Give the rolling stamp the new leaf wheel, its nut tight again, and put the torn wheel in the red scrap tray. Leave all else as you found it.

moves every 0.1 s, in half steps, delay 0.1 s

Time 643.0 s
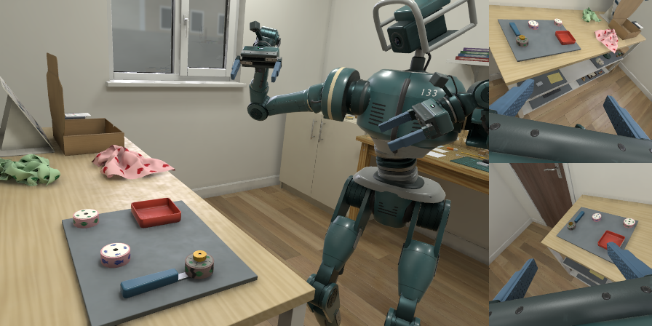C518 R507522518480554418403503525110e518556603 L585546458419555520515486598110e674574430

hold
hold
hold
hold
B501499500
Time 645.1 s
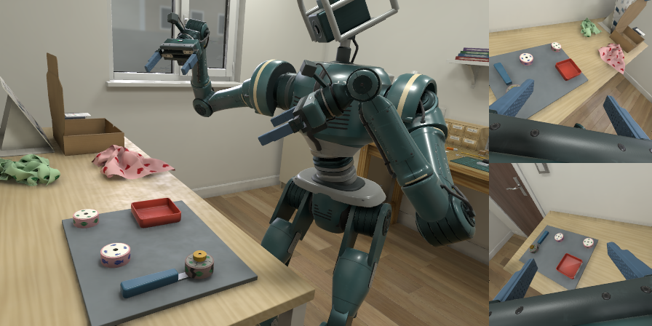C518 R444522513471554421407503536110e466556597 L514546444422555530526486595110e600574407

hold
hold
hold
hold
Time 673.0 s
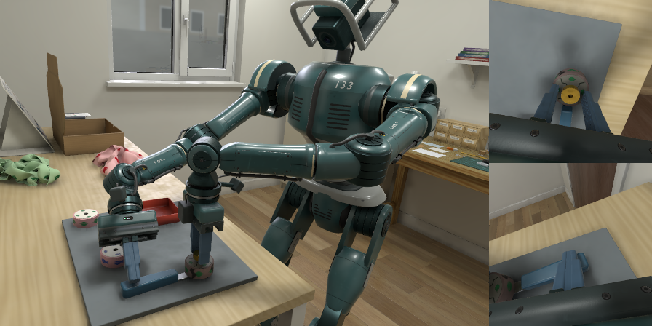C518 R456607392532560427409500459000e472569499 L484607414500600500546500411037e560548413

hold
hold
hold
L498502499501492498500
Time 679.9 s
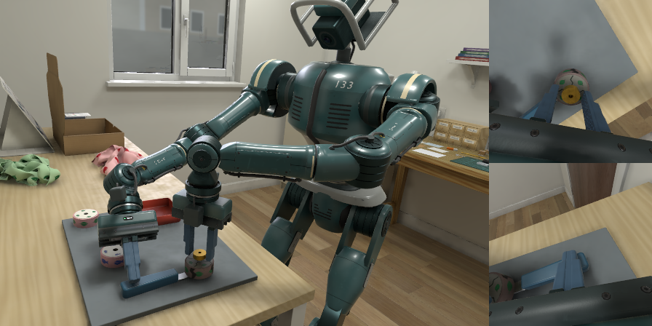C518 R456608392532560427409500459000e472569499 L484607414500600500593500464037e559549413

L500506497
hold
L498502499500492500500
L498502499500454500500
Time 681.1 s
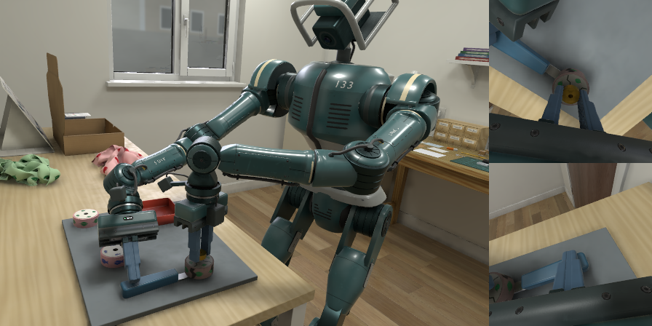C518 R456608392532560427409499459000e472569499 L485607414501600500537500593024e559553415

L497502498500394503500
L497502498500392503500
L497502498500392503500
L497502498500392503500e499520507
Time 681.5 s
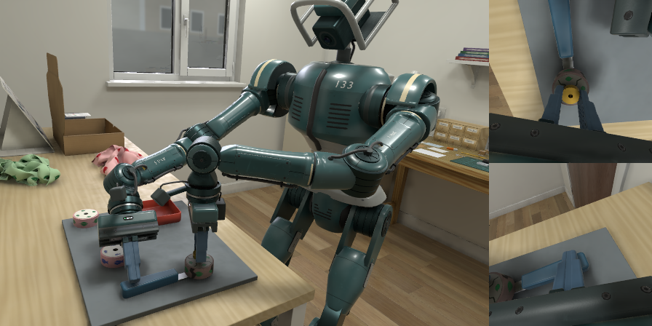C518 R456608392532560427409500459000e472569499 L485607415501600500457500591024e559555416

L497502498499394502500
L497502498500394500500
L498502496502392501500
L498502496500392503500
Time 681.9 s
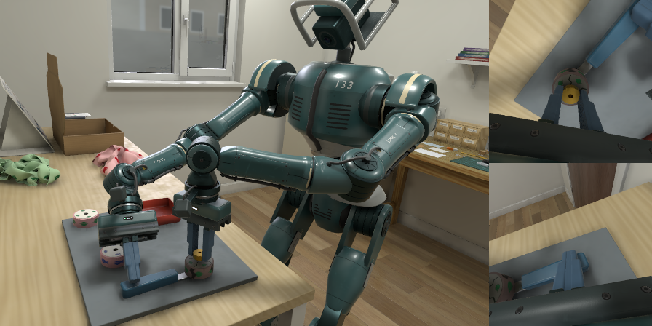C518 R456608392532560427409500459000e472569499 L484607415501600500409501541024e559558417

L498502496499392502500
L497502498499394502500
L498502496500394503500
L498502499500392503500
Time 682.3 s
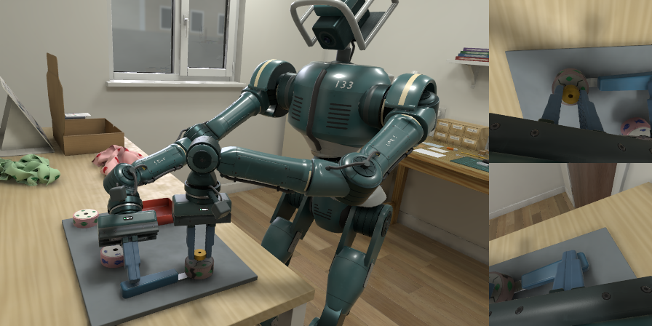C518 R456608392532560427409500459000e472569499 L484607414500600500412500453024e559561419

L500502497500400500500e497518513
L498496499501438498500
R499514504 L500490500
R499500504 L498484499500498500500
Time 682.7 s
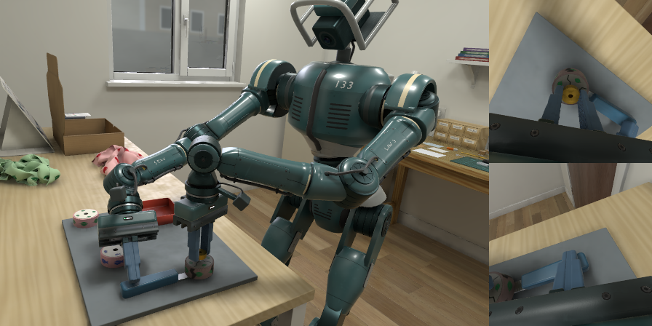C518 R456607392532560427409500459000e472569499 L484606414500600500444500417024e558563421

R500486503 L498484499
R500482500 L500490500
L502496501
hold
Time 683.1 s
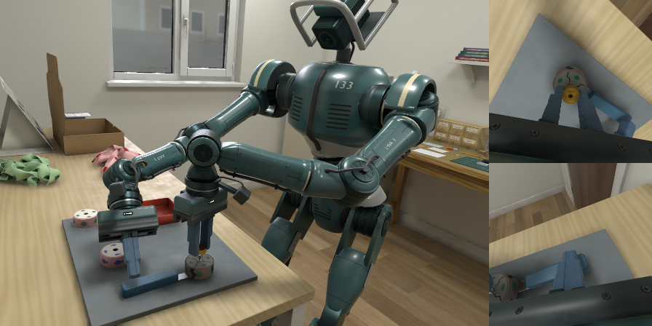C518 R456605393532562428409500459000e471568500 L484604414500600500444500417024e558562420

L500500500
hold
hold
L502500501
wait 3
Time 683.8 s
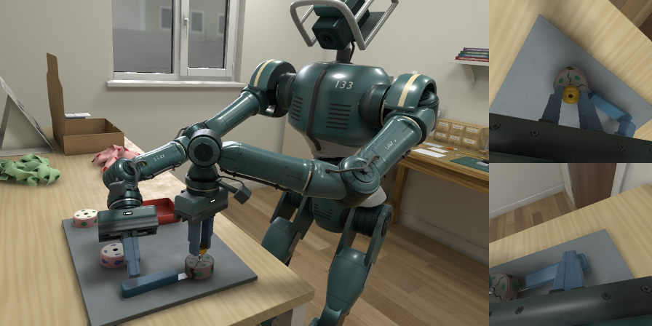C518 R456605393532562428409500459000e471568500 L484603414500600500443500418024e558562420

R502500501500500500540 L509484489
R502496501500500500540 L518472474
R506476505502504501540 L531476451
R513456510506512502540e485514526 L545490433
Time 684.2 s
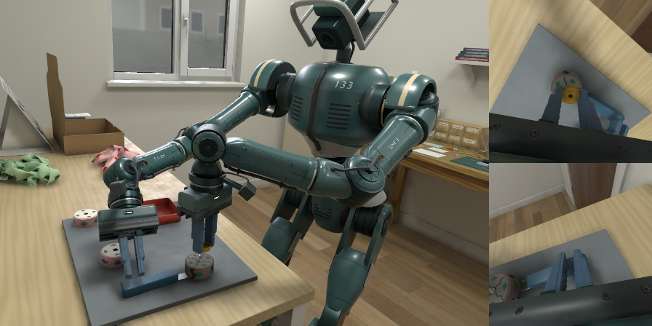C518 R457603393531562428408500460021e470569502 L488599408500600500443500418024e561561416

R533470523516524502540e489528540 L550494427
R551492535523536500540e494536543 L548496429
R562506544527544501535e500534536 L545496433
R571508548529550502500 L540498440
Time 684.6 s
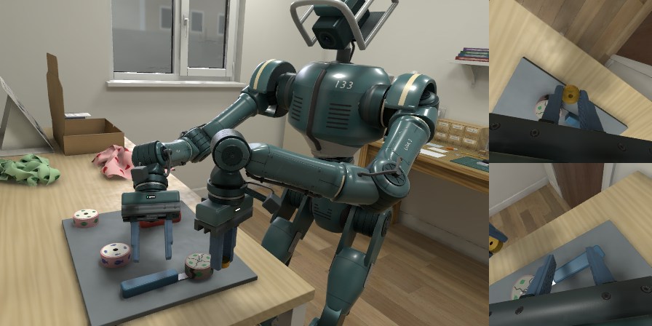C518 R467600401513573433401503485057e468576510 L499598393500600500443500418024e570560410

R571510548529550502500 L532498449
R567510548527548501500 L524498463
R556508542523540503500 L514498478
R541506532517528501500
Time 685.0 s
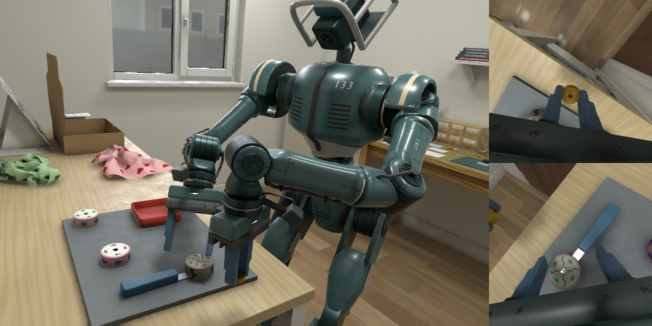C518 R481602411490585448402501520074e472579509 L504598384500600500443500418024e574558407

R524504519510516500500
R509502507506506499500
R503500500503502500500 L500500500
hold
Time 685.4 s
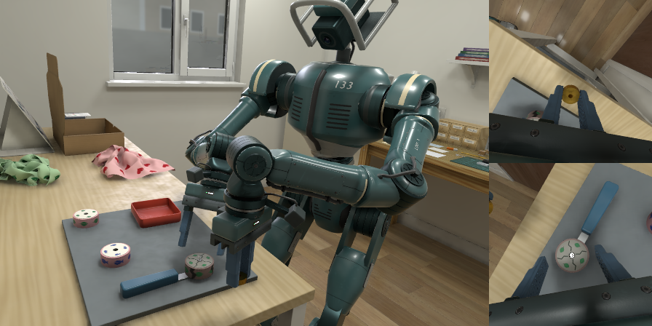C518 R484602413487587453404500528074e474580507 L504598384500600500443500418024e574558407

hold
R500514497
R498532493
R498542493
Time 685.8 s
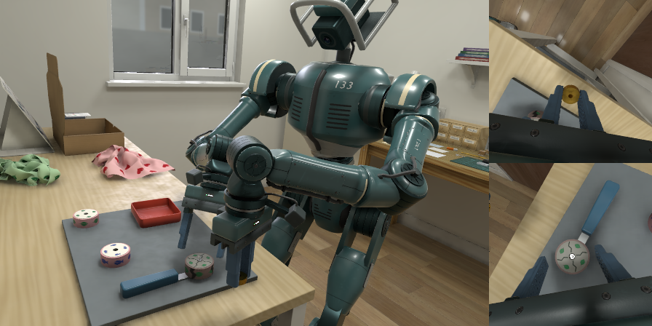C518 R484606412487588454404500528074e475580508 L504598384500600500443500418024e574558407

R500540497
R500528500
R500512500
hold
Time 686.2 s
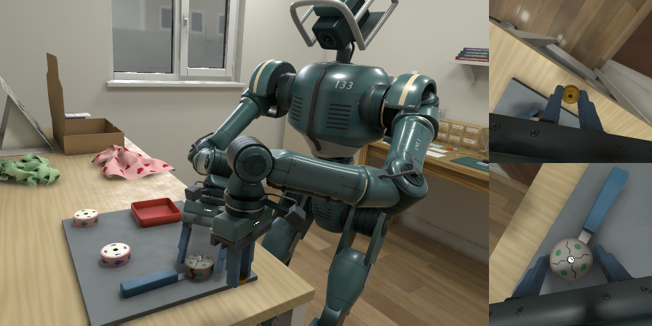C518 R484612412487587453404500528074e476582509 L504598384500600500443500418024e574558407

hold
R500498500500500500460
R500498500500500500460
R500500500500500500460
R500500500500500500460
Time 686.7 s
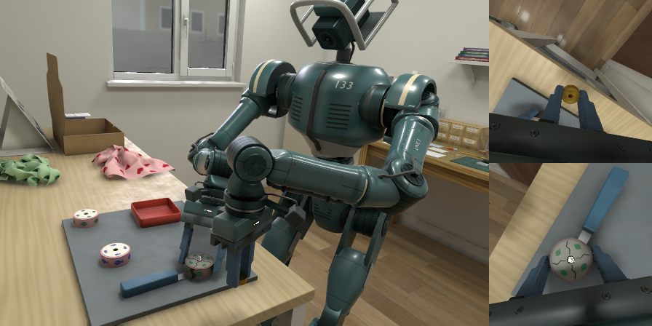C518 R484612412487587453404500528059e476582508 L504598384500600500443500418024e574558407

R500500500500500500490
R500486500500500500490
R500466500500500500490
R498448499
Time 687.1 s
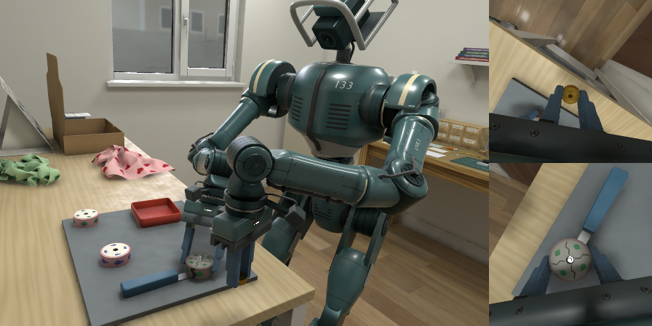C518 R484609412487588454404500528059e475581508 L504598384500600500443500418024e574558407

R500442500
R489448517
R474462543
R455480567
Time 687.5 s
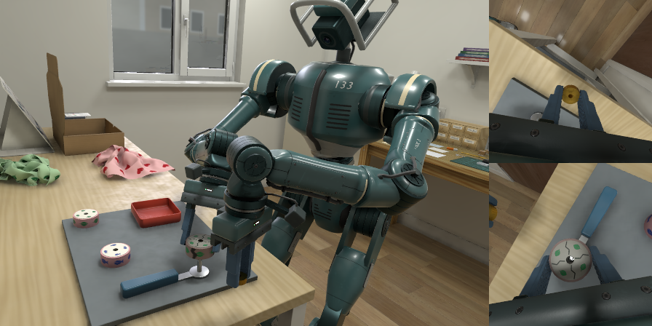C518 R482598415486587453404500528059e471578509 L504598384500600500443500418024e574558407

R446500582
R442510590
R441514591
R441514591
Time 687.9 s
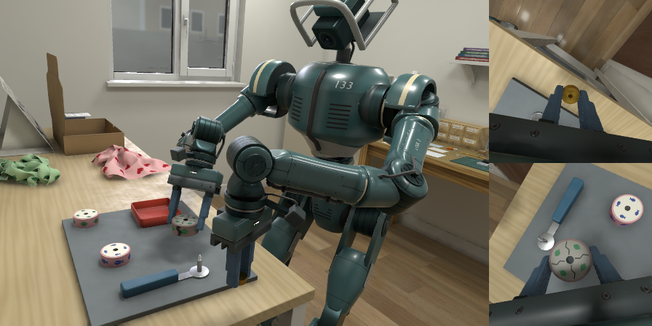C518 R470598433486587453404500527059e462580529 L504598384500600500443500418024e574558407

R441514591501500498500
R441514591
R440514593
R446512585
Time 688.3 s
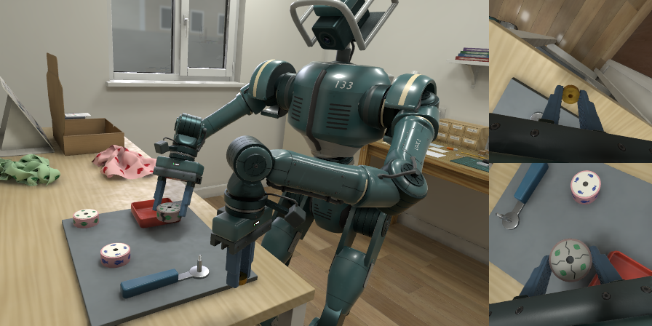C518 R457601453487587453404500527059e457577553 L504598384500600500443500418024e574558407

R451510576
R461508559
R473506545
R485502526
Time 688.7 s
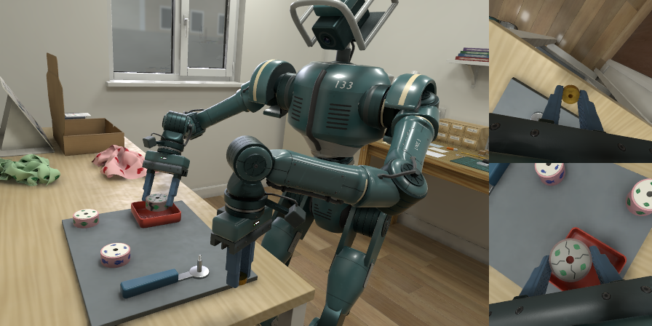C518 R449603467487587453404500527059e457572566 L504598384500600500443500418024e574558407

hold
hold
R498504499
R498522499
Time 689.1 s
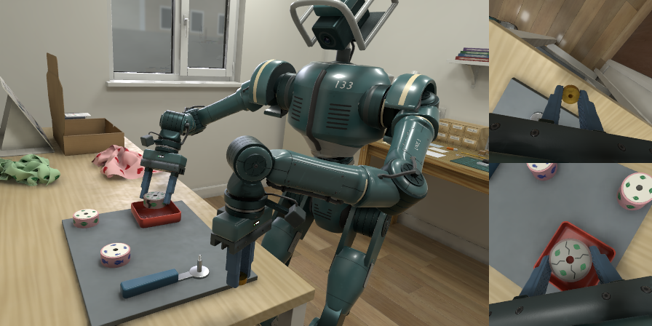C518 R447603471487588454404500527059e457570570 L504598384500600500443500418024e574558407

R500540500
R500542500
R500534500
R501518498
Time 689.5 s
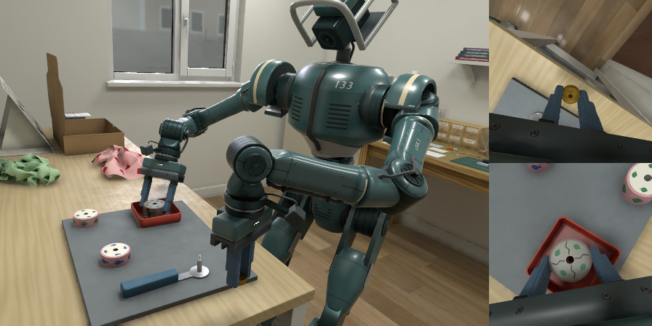C518 R446610471487588454404500527059e458572570 L504598384500600500443500418024e574558407

hold
hold
R500504500500500500510
R500504500500500500507
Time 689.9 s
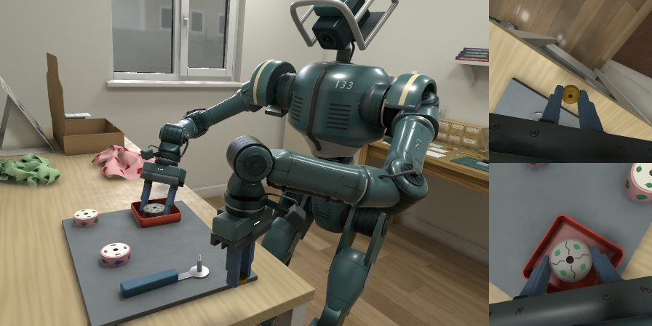C518 R446612470486587453404500527059e459573570 L504598384500600500443500418024e574558407

hold
hold
R500488500
R500464500
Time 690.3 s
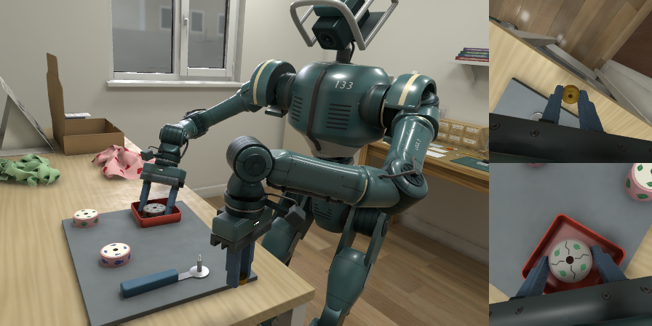C518 R446612470487588454404500527066e459573570 L504598384500600500443500418024e574558407

R488448496500506500500
R469446488500514500500
R442464480498524499500
R415488472497536500500
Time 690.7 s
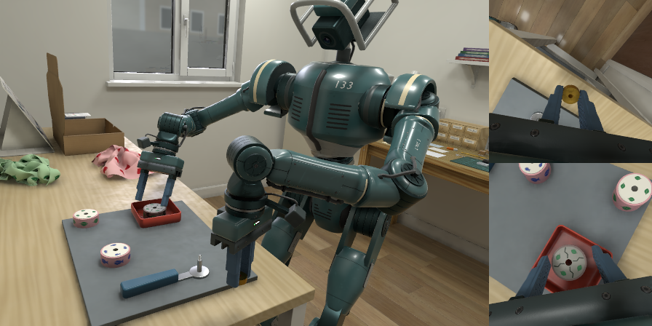C518 R443603469484587454405500532066e457571568 L504598384500600500443500418024e574558407

R398504468498542503500
R395508466498544503500
R402508469499542502500
R414508473500538503500
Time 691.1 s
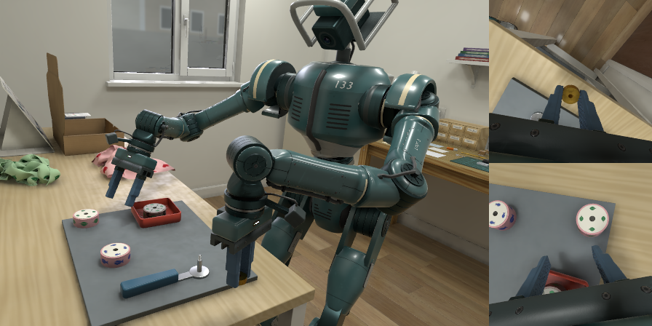C518 R419602462469586460422501562066e455573552 L504598384500600500443500418024e574558407

R432506480499530504500
R448504485498522503500
R469502491499514502500
R488500496
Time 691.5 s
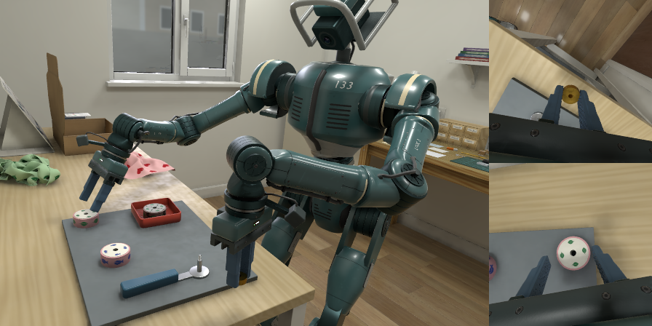C518 R406603457461586467436501577066e455572543 L504598384500600500443500418024e574558407

hold
hold
R501522498500500500508
R501540498
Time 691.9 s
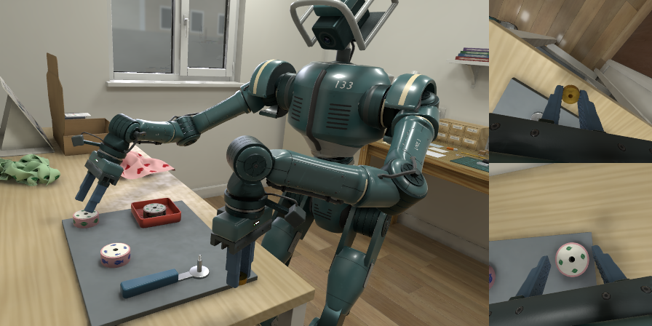C518 R405603457460586467437500577066e455573543 L504598384500600500443500418024e574558407

R503544500
R503536500
R500520500
hold
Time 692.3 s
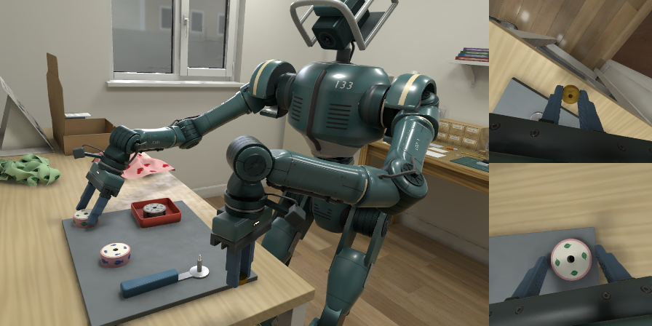C518 R405612457461586467437500577074e456575543 L504598384500600500443500418024e574558407

R500500500
hold
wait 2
R500500500500500500460
R500500500500500500460
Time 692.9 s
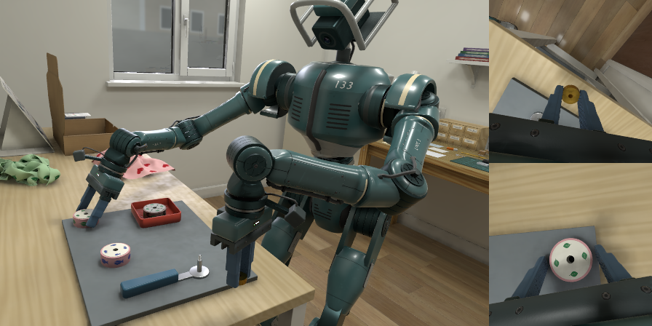C518 R405612457460586467437500577073e456575543 L504598384500600500443500418024e574558407

R500500500500500500460
R500500500500500500460
R500500500500500500490
R500500500500500500490
R500486500500500500490
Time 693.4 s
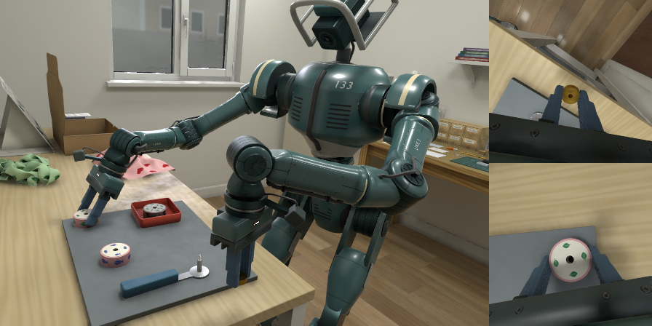C518 R405612457460586467437500577059e456575543 L504598384500600500443500418024e574558407

R500460500
R508440496
R524434486500496500500
R550448468500490500500
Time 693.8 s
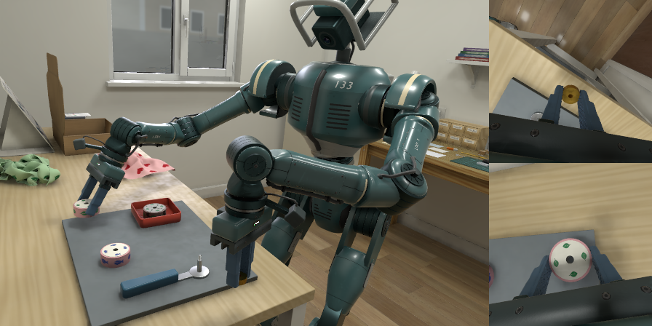C518 R408601456461586467436500577059e454572543 L504598384500600500443500418024e574558407

R582476450500484500500
R603498441500480500500e517520465
R608504437500478500500e522524459
R608502437500478500500
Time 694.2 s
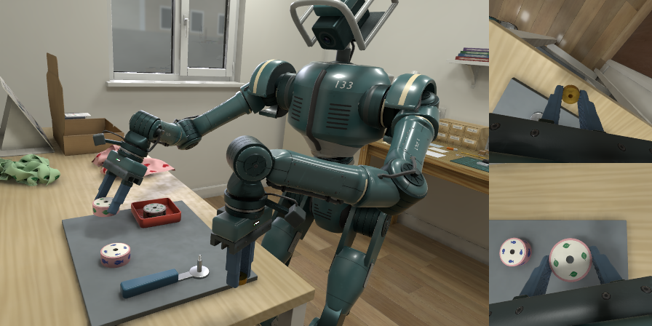C518 R428599443466586462426500567059e457575535 L504598384500600500443500418024e574558407

R609502438500480500500
R607502439500480500500
R608502437500478500500
R607500439500478500500
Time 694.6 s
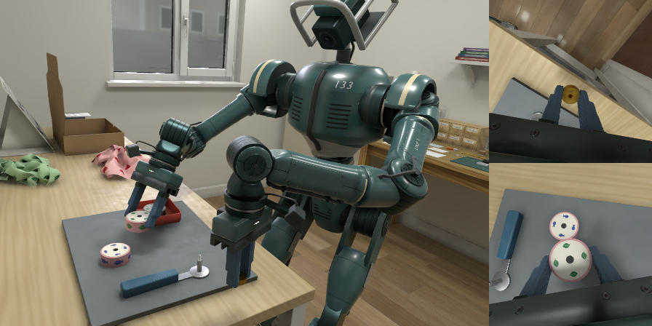C518 R449599431471586458417500556059e461577527 L504598384500600500443500418024e574558407

R608502440498478499500
R603502444498480499500
R595502447500482500500
R577500457500486500500e523488455
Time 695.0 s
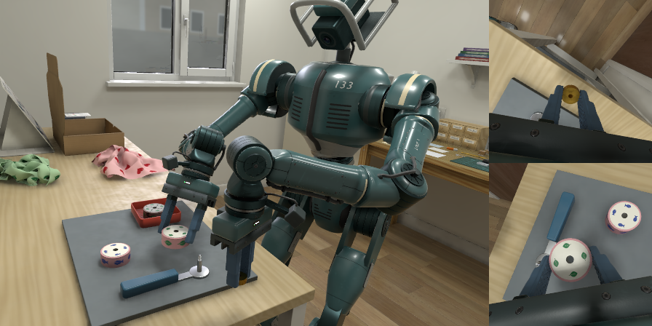C518 R475600417479586453409500541059e470578511 L504598384500600500443500418024e574558407

R556500468500490500500e509484469
R533500480498492499500
hold
hold
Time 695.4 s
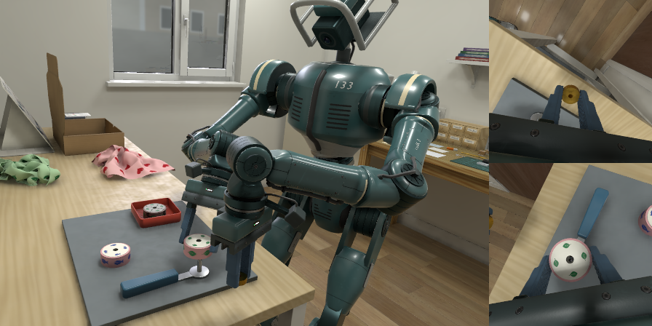C518 R483600412482586452407500535059e471576507 L504598384500600500443500418024e574558407

hold
R500500500
R503500500
R506504499
R506510499
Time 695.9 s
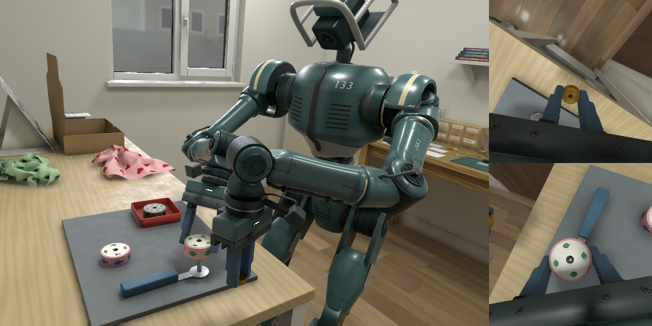C518 R483600412482586452407500535059e471576507 L504598384500600500443500418024e574558407

R503516500
R501520498
R500524500
R502520501
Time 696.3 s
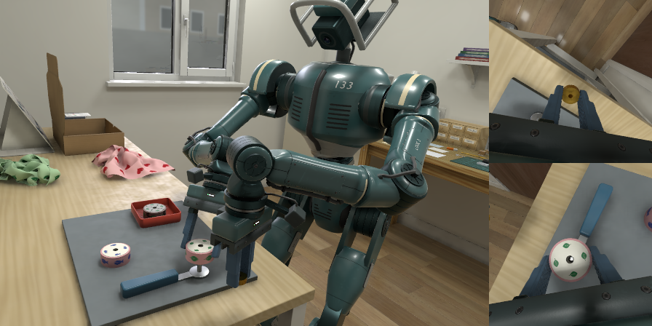C518 R484604412482586452407500536059e472578507 L504598384500600500443500418024e574558407

hold
hold
hold
R500510500
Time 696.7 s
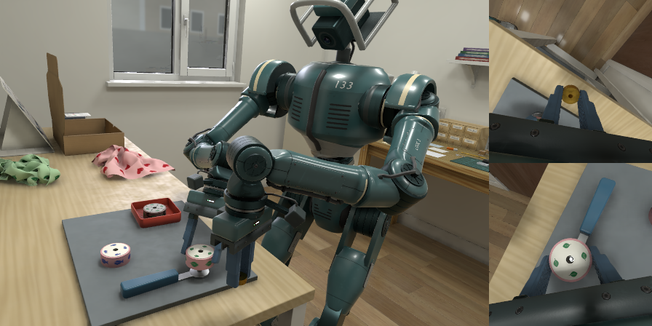C518 R484606412482586452407500536059e472579508 L504598384500600500443500418024e574558407

R500522500
R500526500
R500524500
R500514500
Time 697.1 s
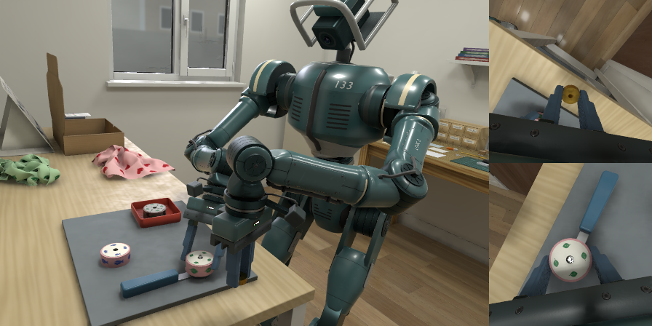C518 R484611412482586452407500536059e473580509 L504598384500600500443500418024e574558407

hold
hold
R499502502500500500511
hold
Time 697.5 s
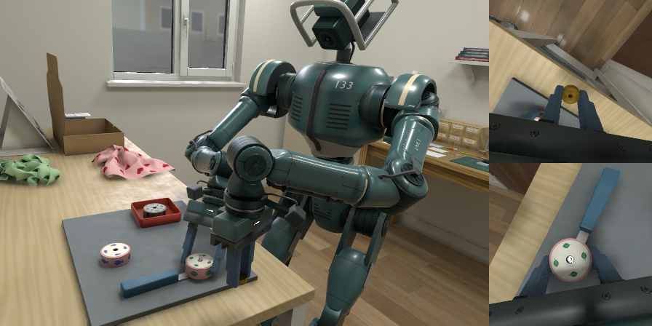C518 R484611412482586452407500536060e473580509 L504598384500600500443500418024e574558407

hold
hold
R501486498
R501464498
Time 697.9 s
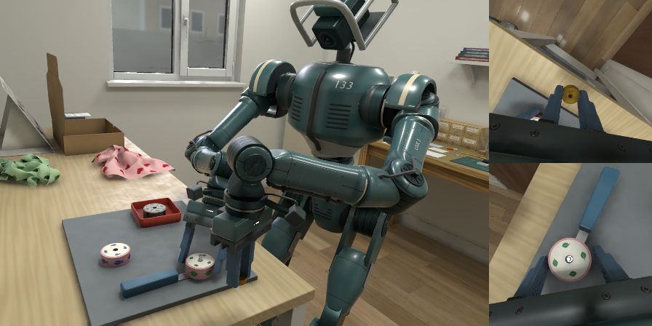C518 R484612412482586452407500536070e473580509 L504598384500600500443500418024e574558407

R491446493497494500500
R474442485493482499500
R454460474486466499500 L493500509
R440484466478454498500 L479502527
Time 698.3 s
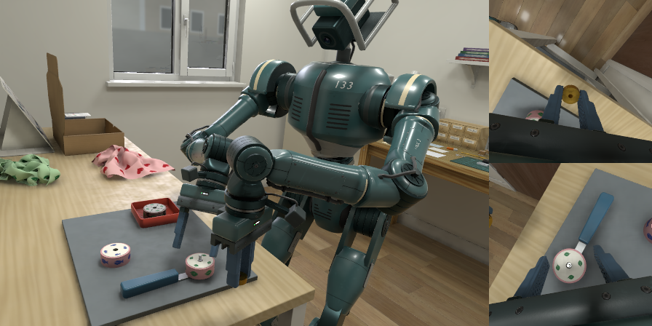C518 R478600409489583445402502522070e468575510 L504598385500600500443500418024e574558407

R430498463474448497500 L466504547
R428502462474446497500 L456506562
R432502464476448499500 L449506572
R435502467476452499500 L443508580
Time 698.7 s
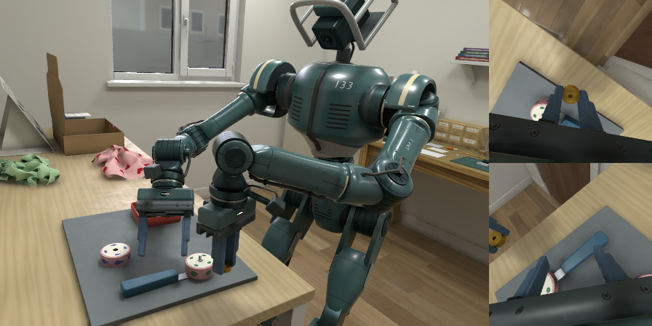C518 R463600401515571431402503482070e464572512 L495599397500600500443500418024e567560412

R447502474478460498500 L444510578
R462500480483470499500 L450512570
R480500490489482501500 L458512556
R492500497 L468514544
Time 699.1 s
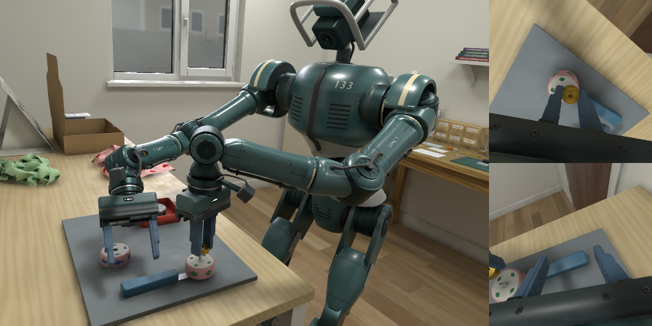C518 R454600396532562428409501460070e466567505 L484602413500600500443500418024e557560420

L481512528
hold
L499502502
hold
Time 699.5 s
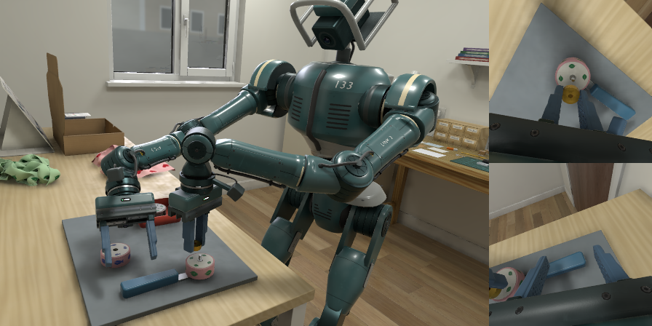C518 R454599396532561428409500459070e466567505 L481603416500600500444500417024e555560422

hold
R500500500500500500460 L509500495
R501500498500500500460 L517502488
R502504494500500500460 L517504488
R503510492500500500460 L511502493
